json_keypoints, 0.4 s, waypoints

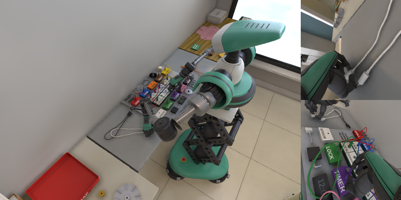R 324 1 888, -11 12 -99, 73 68 0, 7, tips 17 31 106, 18 63 108, 7 43 74, -10 41 66, -22 39 59. L 291 373 826, -32 -13 -94, 41 -91 -1, 3, tips 18 -34 106, 18 -58 107, 6 -45 63, -10 -42 56, -22 -42 51. Base. Camera -98 951 1942, 37 -55 -75, -83 -56 0
{"right": {"points": [337.4, -13.6, 1006.9, 314.4, -8.5, 888.5, 334.4, 10.0, 888.5], "thumb": [17.1, 31.0, 106.2], "index": [17.7, 63.4, 107.6], "middle": [6.6, 43.1, 74.4], "ring": [-9.8, 40.7, 65.5], "little": [-21.5, 38.9, 59.4]}, "left": {"points": [329.0, 388.8, 938.2, 295.6, 362.6, 825.4, 286.4, 383.2, 825.6], "thumb": [17.6, -33.7, 106.2], "index": [18.5, -57.6, 107.2], "middle": [6.1, -45.1, 63.1], "ring": [-10.4, -42.2, 56.2], "little": [-21.9, -41.7, 51.1]}, "base": [0.0, 0.0, 0.000]}

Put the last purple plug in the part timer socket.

{"right": {"points": [325.8, 0.5, 1003.2, 316.7, -4.3, 883.2, 331.9, 9.8, 883.3], "thumb": [17.3, 35.5, 106.0], "index": [17.9, 57.8, 107.5], "middle": [6.6, 44.1, 74.4], "ring": [-9.9, 40.7, 65.7], "little": [-21.3, 38.9, 59.5]}, "left": {"points": [328.9, 389.2, 938.0, 295.0, 364.1, 825.3, 286.9, 382.4, 825.4], "thumb": [18.4, -39.9, 103.3], "index": [19.6, -51.5, 104.3], "middle": [6.1, -45.1, 63.0], "ring": [-10.6, -42.4, 56.0], "little": [-21.5, -41.7, 50.9]}, "base": [0.1, 0.1, 0.000]}
